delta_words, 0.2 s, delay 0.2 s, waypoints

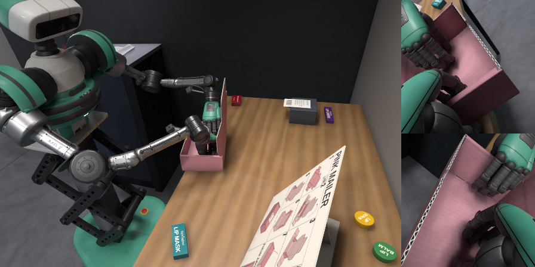R -42 631 755, -1 100 -5, 30 5 95, 32, tips 15 23 124, 21 71 125, 4 70 125, -12 71 122, -27 72 109. L -21 629 921, 0 100 1, 14 -1 99, 36, tips 15 -29 124, 21 -80 126, 4 -80 125, -13 -78 122, -27 -72 109. Base. Camera 649, -5 57 82, 100 9 0

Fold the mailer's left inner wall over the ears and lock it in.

R left 2 down 20 near 4 tipnear 2 tipleft 1 open 7t500501500i500515502m500500500r500499500l500500500 L right 4 away 11 tipnear 6 tipleft 1 close 4t500497500i500502500m500501500r500501500l499500500 B500500500
